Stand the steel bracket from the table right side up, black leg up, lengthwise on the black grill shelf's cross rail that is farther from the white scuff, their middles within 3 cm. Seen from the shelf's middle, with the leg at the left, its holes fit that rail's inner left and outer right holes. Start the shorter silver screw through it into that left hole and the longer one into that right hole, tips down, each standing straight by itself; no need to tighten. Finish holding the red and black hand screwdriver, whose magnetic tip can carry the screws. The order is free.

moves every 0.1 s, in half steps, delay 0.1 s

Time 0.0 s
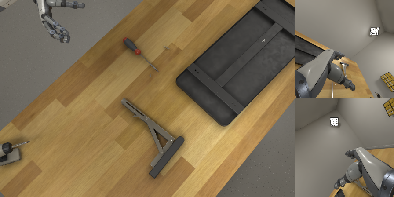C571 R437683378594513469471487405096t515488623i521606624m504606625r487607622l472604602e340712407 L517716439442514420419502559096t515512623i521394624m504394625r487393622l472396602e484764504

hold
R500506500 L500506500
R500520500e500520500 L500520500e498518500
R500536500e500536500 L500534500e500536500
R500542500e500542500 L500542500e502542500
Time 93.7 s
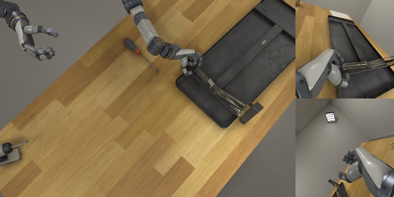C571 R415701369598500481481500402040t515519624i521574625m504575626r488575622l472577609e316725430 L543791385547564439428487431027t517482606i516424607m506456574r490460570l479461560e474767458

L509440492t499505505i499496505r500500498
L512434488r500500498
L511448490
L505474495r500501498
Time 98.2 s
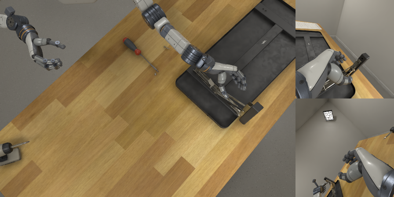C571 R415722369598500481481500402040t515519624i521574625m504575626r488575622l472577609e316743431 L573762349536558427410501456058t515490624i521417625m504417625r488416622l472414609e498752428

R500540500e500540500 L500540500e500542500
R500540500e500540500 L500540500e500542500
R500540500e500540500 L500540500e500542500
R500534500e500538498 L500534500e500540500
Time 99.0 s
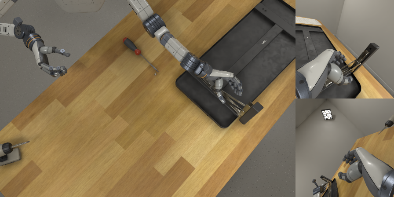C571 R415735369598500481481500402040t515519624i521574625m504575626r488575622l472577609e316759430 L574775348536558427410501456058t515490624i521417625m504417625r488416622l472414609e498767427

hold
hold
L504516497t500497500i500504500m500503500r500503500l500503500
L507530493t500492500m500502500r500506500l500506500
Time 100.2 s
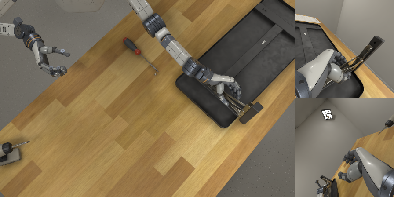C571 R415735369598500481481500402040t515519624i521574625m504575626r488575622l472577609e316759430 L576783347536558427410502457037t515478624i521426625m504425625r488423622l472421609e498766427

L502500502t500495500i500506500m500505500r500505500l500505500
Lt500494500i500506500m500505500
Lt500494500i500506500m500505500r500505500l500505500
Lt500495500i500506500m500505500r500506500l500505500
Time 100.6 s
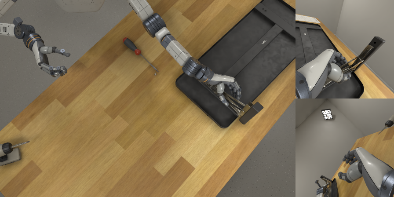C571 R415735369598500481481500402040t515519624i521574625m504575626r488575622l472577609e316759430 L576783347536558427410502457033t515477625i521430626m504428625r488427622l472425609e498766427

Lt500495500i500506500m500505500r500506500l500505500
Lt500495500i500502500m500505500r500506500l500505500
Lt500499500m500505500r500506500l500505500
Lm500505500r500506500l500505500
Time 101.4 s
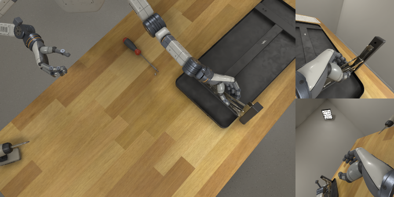C571 R415735369598500481481500402040t515519624i521574625m504575626r488575622l472577609e316759430 L576783347536558427410502457022t515472624i521433625m504436625r488440622l472437609e498766427

Lt505458479i499526490r500507497
Lm501512495r500508497l500501500
Lt505461480i499527490
Lr501508497
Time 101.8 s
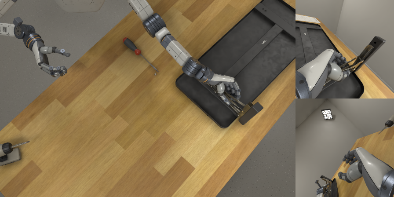C571 R415735369598500481481500402040t515519624i521574625m504575626r488575622l472577609e316759430 L576783347536558427410502457019t516469624i522433626m504437625r487439622l472438609e498766427

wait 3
L500496500
hold
hold
L500490500
L500484500
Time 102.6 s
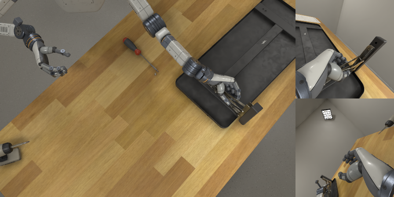C571 R415735369598500481481500402040t515519624i521574625m504575626r488575622l472577609e316759430 L576783347536558427410502457019t516469624i523433626m504437625r488439622l472439609e498766427

hold
hold
hold
L499494504496496499500
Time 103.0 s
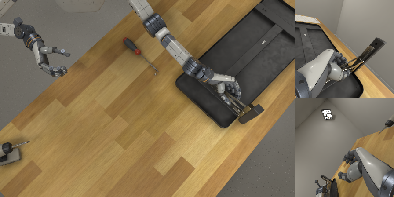C571 R415735369598500481481500402040t515519624i521574625m504575626r488575622l472577609e316759430 L576782347536558427410502457019t516470624i523433626m504437625r488439622l472439609e498766427

L497496509493492497500t503460480
L496498511493492497500
L496496511494492499500
L496496511494492499500
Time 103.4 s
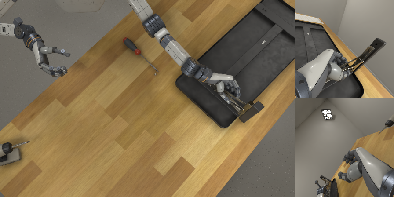C571 R415735369598500481481500402040t515519624i521574625m504575626r488575622l472577609e316759430 L576782348540555427412501452019t516470624i523433626m504437625r488439622l472439609e498768427

L495496509493494497500
L497498507495496497500
hold
hold
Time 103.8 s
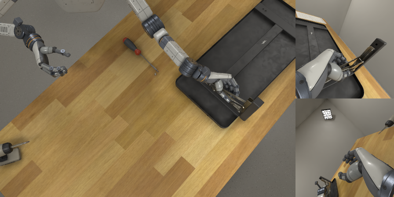C571 R415735369598500481481500402040t515519624i521574625m504575626r488575622l472577609e316759430 L576782350544552427414500449019t516470624i523433626m504437625r488439622l472439609e497770428

hold
L500498500500500500500
hold
L500500502
L500500502
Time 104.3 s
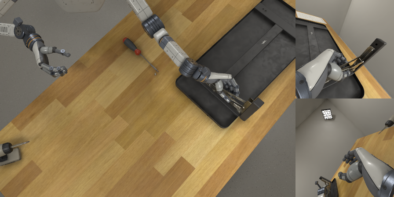C571 R415735369598500481481500402040t515519624i521574625m504575626r488575622l472577609e316759430 L576782350544552427414500449019t516470624i523433626m504437625r488439622l472439609e497770428

L498502502498500500500
L498500502
hold
hold
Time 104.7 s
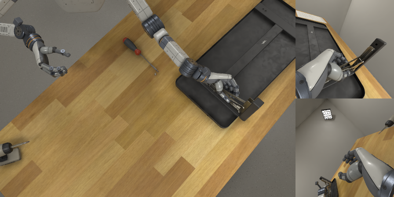C571 R415735369598500481481500402040t515519624i521574625m504575626r488575622l472577609e316759430 L576783350544552427414500449019t516470624i523433626m504437625r488439622l472439609e497770428

hold
hold
L498500502
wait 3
L500498500
L502498498
hold
L500498500
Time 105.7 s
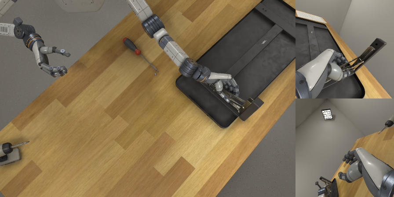C571 R415735369598500481481500402040t515519624i521574625m504575626r488575622l472577609e316759430 L576783350544552427414500449019t516470624i523433626m504438625r488439622l472439609e497770428

Lt503460480i497527489r501508497
hold
hold
L500500500
L500502500
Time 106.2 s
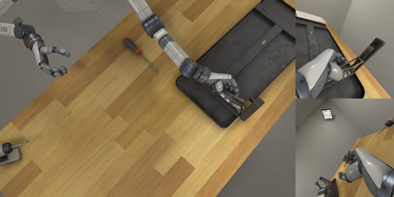C571 R415735369598500481481500402040t515519624i521574625m504575626r488575622l472577609e316759430 L576783350544552426414500449019t516470624i521433626m504438625r488440621l472439609e497770428

hold
hold
hold
L500500500
L500498500
hold
hold
hold
L500496500
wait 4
L500492500
L500490500500502500500
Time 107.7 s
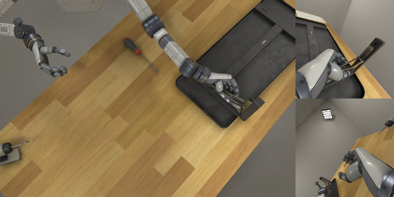C571 R415735369598500481481500402040t515519624i521574625m504575626r488575622l472577609e316759430 L576783350544552427414500449019t516470624i521433626m504438625r488440621l472439609e497770428

Lt502461480m501511494r501507498
L500492502
hold
hold
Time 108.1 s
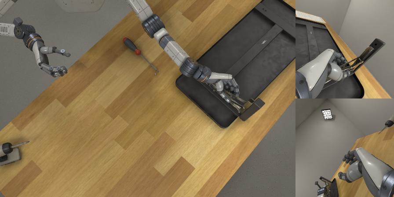C571 R415735369598500481481500402040t515519624i521574625m504575626r488575622l472577609e316759430 L576783350543552426414499449019t515470624i521433626m505437625r488439621l472439609e497770428

hold
hold
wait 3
L498494502498500498500
L498494502495500497500
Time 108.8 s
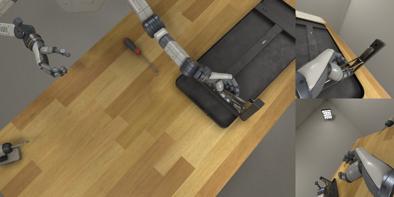C571 R415735369598500481481500402040t515519624i521574625m504575626r488575622l472577609e316759430 L576783350543552426414499449019t515470624i521433626m505437625r488439622l472439609e497770428

L498496502495500497500
L498496500495500497500
hold
hold
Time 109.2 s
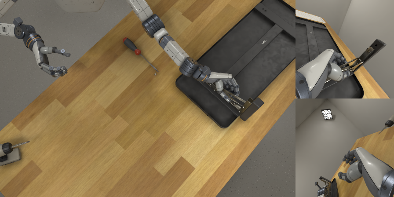C571 R415735369598500481481500402040t515519624i521574625m504575626r488575622l472577609e316759430 L576782350544550425414500449019t514470624i521433626m505438625r488439622l472439609e497771429

hold
L498498502498498498500
L498500502496498499500
L498502502
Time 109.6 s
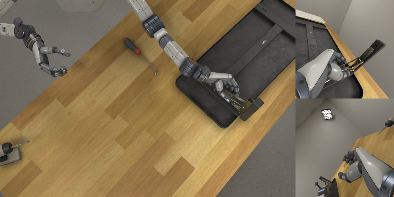C571 R415735369598500481481500402040t515519624i521574625m504575626r488575622l472577609e316759430 L576782350544549425414500449019t514470624i521434626m505438625r488439622l472439609e497771429

L498500502498500498500
hold
L498496502498500498500
hold
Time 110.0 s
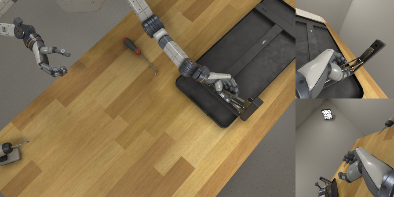C571 R415735369598500481481500402040t515519624i521574625m504575626r488575622l472577609e316759430 L576783350545548424414499449019t514470624i521434626m505438625r488439622l472439609e496772430

Lt504460481i499526490r500508497
hold
hold
hold
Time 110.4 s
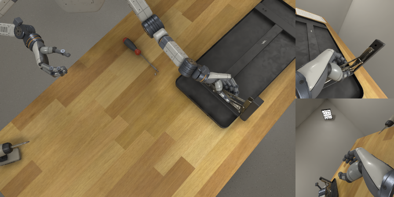C571 R415735369598500481481500402040t515519624i521574625m504575626r488575622l472577609e316759430 L576783350545547424414499449019t515470624i519433626m505437625r488440621l472439609e496772430

L500498500
hold
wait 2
L500500500t501478493i501514496m500506497r500503499
Lt499500500i500501500m500501500r500501500
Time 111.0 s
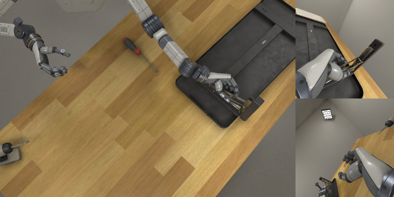C571 R415735369598500481481500402040t515519624i521574625m504575626r488575622l472577609e316759430 L576783350545547424414499449019t515470624i519433626m505437625r488440621l472439609e496772430

Lt500502500i500498500m500498500r500498500l500498500
Lt500503499i499495500m500496500r500496500l500495500
Lt501509499i500489499m500489499r500487500l499487500
Lt501515499i501487499m500486499r500488500l498483500
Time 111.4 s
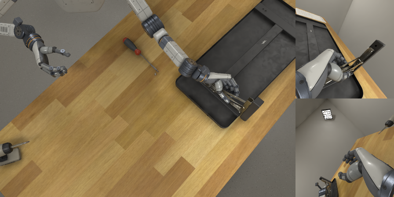C571 R415735369598500481481500402040t515519624i521574625m504575626r488575622l472577609e316759430 L576783350545547424414499449026t514474624i519431626m505435625r488438621l472437609e496772430

Lt501511500i501493500m500488500r500487500l500487500
Lt500505500i501498500m500495500l502493500
Lt500500501m500499501
Li501501500
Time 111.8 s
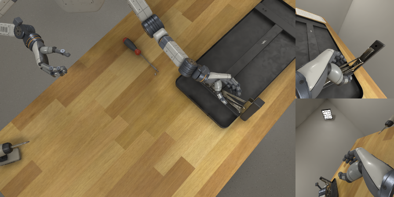C571 R415735369598500481481500402040t515519624i521574625m504575626r488575622l472577609e316759430 L576783350545547424414499449050t515486624i520421625m504421625r488423621l471420609e496772430

Lt500499500
Lt500499500
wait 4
L500502500
hold
hold
